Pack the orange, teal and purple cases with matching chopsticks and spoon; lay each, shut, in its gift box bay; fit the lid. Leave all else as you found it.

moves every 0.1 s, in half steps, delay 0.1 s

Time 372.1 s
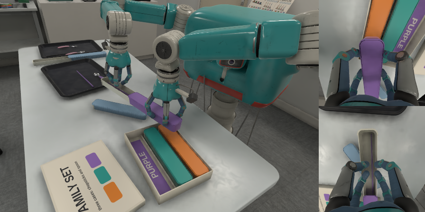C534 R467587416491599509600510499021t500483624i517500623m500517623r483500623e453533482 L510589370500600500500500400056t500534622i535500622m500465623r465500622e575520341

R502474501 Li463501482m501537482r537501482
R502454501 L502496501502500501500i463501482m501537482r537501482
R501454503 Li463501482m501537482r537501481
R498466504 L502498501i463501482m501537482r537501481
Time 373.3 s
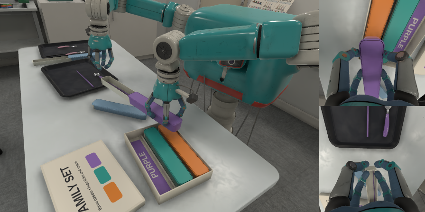C534 R445581438494600505600506495022t500482624i517500623m500518623r483500623e454529505 L510589370500600500500500400056t500534622i535500622m500465623r465500622e575520341

R415520589496504495500 Li463501482m501537482r537501481
R415518589495504497500 Li463501482m501537482r537501481
R415518589496504498500 Li463501482m501537482r537501481
R417520585496504498500 Li463501482m501537482r537501481
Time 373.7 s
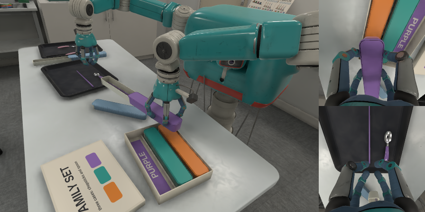C534 R426586457498600502600502492022t500482624i517500623m500518623r483500623e458529520 L510589370500600500500500400056t500534622i535500622m500465623r465500622e575520341

R425524578496504498500 Li463501482m501537482r537501481
R438528567498504499500 Li463501482m501537482r537501481
R462532541498502499500 Li463501482m501537482r537501481
R487532516 Li463501482m501537482r537501481
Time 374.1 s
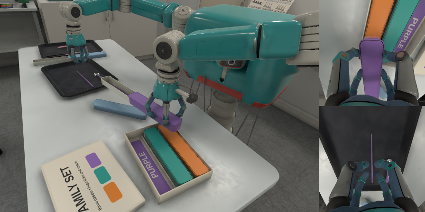C534 R410593472500600500599500489022t500482624i517500623m500518623r483500623e460531525 L510589370500600500500500400056t500534622i535500622m500465623r465500622e575520341

R498520504 Li463501482m501537482r537501481
R499508502 Li463501482m501537482r537501481
Li463501482m501537482r537501481
Li463501482m501537482r537501481
